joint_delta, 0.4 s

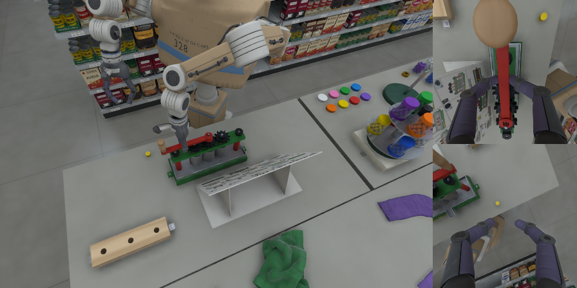R joints 132 21 -112 114 -64 17 -106, 400 -144 315, 26 9 -96, 35 -94 0, 36, tips 0 -26 146, 0 26 147. L joints 120 0 -129 90 -51 28 -131, 416 105 208, 2 0 -100, -66 -75 -2, 12, tips 0 13 145, 0 -16 145. Torso joints 595. Base. Camera 794 402 944, -50 -21 -84, -43 90 3

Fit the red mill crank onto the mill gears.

R500500500500500500500501t500500500i500500500 L499500500501500498501488t500485493i500525488 B500500500
